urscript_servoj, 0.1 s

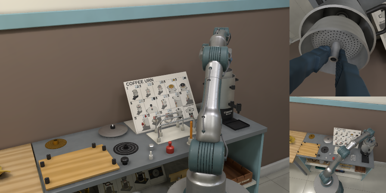R joints 41 34 54 1 67 -1, 592 -482 1108, 32 -27 -91, 64 77 1, 17. Torso joints 43. Base. Camera -759 573 1550, 87 -37 -33, -40 -91 -4
servoj([0.7130, 0.5907, 0.9446, 0.0120, 1.1711, -0.0145])
rq_move(207)
set_torso([0.043])
set_base([0.000, 0.000, 0.0000])

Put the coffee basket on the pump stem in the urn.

servoj([0.7089, 0.5806, 0.9896, 0.0034, 1.1268, -0.0105])
rq_move(254)
